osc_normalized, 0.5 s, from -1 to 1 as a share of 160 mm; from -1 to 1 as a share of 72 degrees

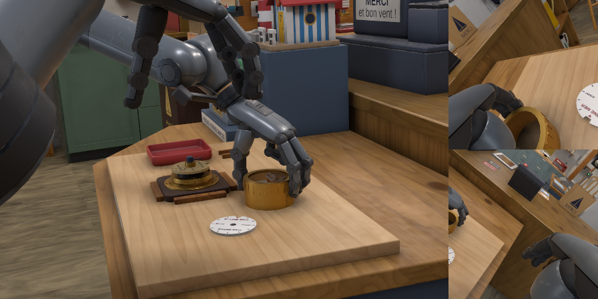R 495 -73 1089, 0 0 -100, 100 0 0, 96, tips 17 -13 122, 29 106 123, 6 107 125, -18 107 121. L 649 171 888, 0 0 -100, -77 64 0, 71, tips 17 -4 124, 28 -92 124, 6 -91 125, -14 -43 56. Camera 383 -698 1195, 22 94 -26, 97 -24 -7

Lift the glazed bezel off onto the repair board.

[0.000, 0.000, 0.000, 0.000, 0.000, 0.000, -1.00, 0.000, 0.000, 0.000, 0.000, 0.000, 0.000, 0.000, 0.000, 0.000, 0.000, 0.000, 0.000, 0.004, 0.002, 0.118, 0.000, 0.000, 0.000, -0.59, -0.012, 0.149, -0.001, 0.008, -0.095, -0.002, 0.000, -0.068, 0.002, 0.000, 0.000, 0.000]
